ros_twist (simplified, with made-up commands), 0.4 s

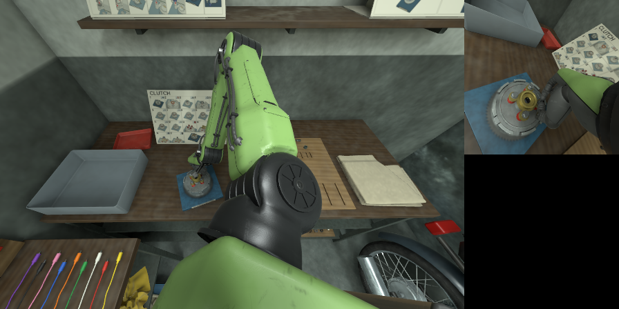R 369 -350 94, -7 1 -100, 95 -29 -7, 0, tips 18 36 107, 19 56 109, 6 44 63, -10 42 56. Base. Head -66 52. Camera 82 -68 704, 25 -56 -79, -91 -41 0

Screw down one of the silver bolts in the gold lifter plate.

twist: {linear: {x: 0.002, y: 0.000, z: -0.002}, angular: {x: 0.16, y: -0.13, z: -0.51}}
gripper: {position: 0.000}
thumb: {thumb_x: -0.002, thumb_y: -0.009, thumb_z: 0.005}
index: {index_x: -0.003, index_y: 0.010, index_z: 0.005}
middle: {middle_x: 0.000, middle_y: 0.000, middle_z: 0.000}
ring: {ring_x: 0.000, ring_y: 0.000, ring_z: 0.000}
cmd_vel: {linear: {x: 0.000, y: 0.000}, angular: {z: 0.000}}
head: {pan: 0.00, tilt: 0.00}
